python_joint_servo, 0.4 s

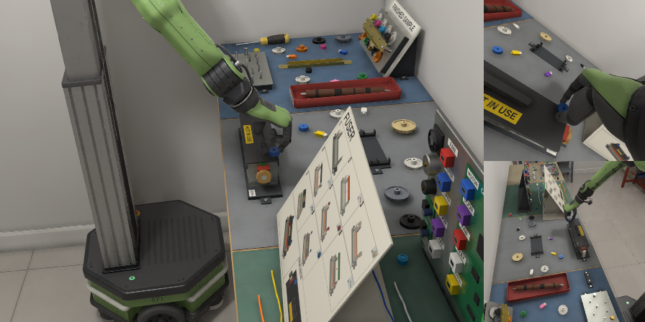R joints -53 91 76 13 94, 363 -596 98, 0 1 -100, 100 -5 0, 10, tips 14 28 125, 18 61 126, 7 44 70, -10 41 62. Torso joints 834. Base. Camera 175 -1815 843, 8 84 -53, 99 -13 -6
arm.servo_j([-0.924, 1.592, 1.326, 0.221, 1.637])
arm.gripper.move(0.010)
arm.move_thumb(0.014, 0.028, 0.125)
arm.move_index(0.018, 0.061, 0.126)
arm.move_middle(0.007, 0.044, 0.070)
arm.move_ring(-0.010, 0.041, 0.062)
torso.move(0.834)
base.move(0.000, 0.000, 0.000)

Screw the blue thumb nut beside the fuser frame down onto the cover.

arm.servo_j([-0.925, 1.594, 1.325, 0.221, 1.639])
arm.gripper.move(0.016)
arm.move_thumb(0.016, 0.024, 0.124)
arm.move_index(0.015, 0.067, 0.125)
arm.move_middle(0.007, 0.044, 0.069)
arm.move_ring(-0.010, 0.041, 0.061)
